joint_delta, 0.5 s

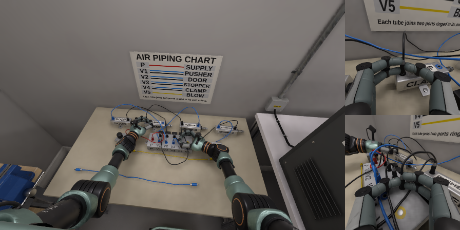R joints 23 -5 40 91 -54 -26, 603 9 59, 50 85 -20, 86 -51 1, 3, tips 0 -11 130, 12 8 130, -12 10 133. L joints 21 5 43 132 -24 -44, 703 223 61, 95 -26 -19, -26 -97 0, 4, tips 0 12 130, 12 -8 130, -12 -10 132. Torso joints 811. Base. Camera 128 8 770, 66 6 -75, 10 -100 0

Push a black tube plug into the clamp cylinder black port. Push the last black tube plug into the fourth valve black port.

R506501479502501491497t500517488i500487492m500483489 L507499474515493482496t500484488i500514491m500516490 T499 B500500500
